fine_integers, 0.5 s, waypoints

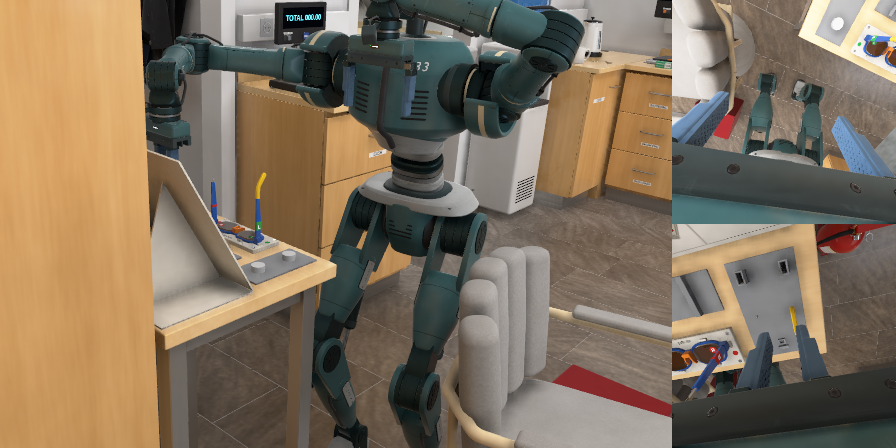R 454 -344 102, -1 0 -100, -16 -99 0, 26. L 353 91 305, 0 0 -100, 0 -100 0, 110. Base. Camera 1508 705 564, -80 -48 -36, -53 85 5
45391,-34427,10198,-31305,2529,138,2614,35300,9080,30475,31399,0,-2,11000,0,0,0

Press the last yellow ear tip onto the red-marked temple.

45495,-35540,7698,-31406,2491,58,2614,35313,9171,30453,31402,1,-10,11000,-43,-1,0
